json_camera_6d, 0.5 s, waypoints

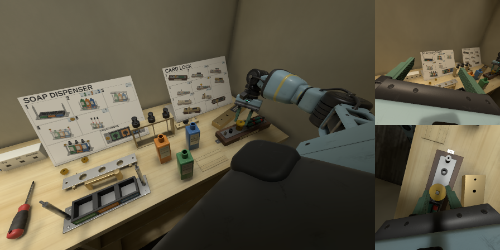R 266 -20 722, -19 89 42, -84 -37 40, 40. L -459 104 91, -4 -62 78, 99 8 11, 110. Base. Head -43 42. Camera 559, 0 -74 -67
{"right": {"position": [0.266, -0.020, 0.722], "rotation": [-0.513, 0.277, -0.813, -0.838, -0.368, 0.403], "gripper": 0.040}, "left": {"position": [-0.459, 0.104, 0.091], "rotation": [0.135, -0.781, -0.610, 0.990, 0.083, 0.113], "gripper": 0.110}, "base": [0.000, 0.000, 0.000], "head": [-0.743, 0.737]}

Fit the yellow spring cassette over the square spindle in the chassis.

{"right": {"position": [0.266, -0.004, 0.737], "rotation": [-0.513, 0.277, -0.813, -0.838, -0.368, 0.403], "gripper": 0.034}, "left": {"position": [-0.459, 0.104, 0.091], "rotation": [0.135, -0.781, -0.610, 0.990, 0.083, 0.113], "gripper": 0.110}, "base": [0.000, 0.000, 0.000], "head": [-0.741, 0.738]}
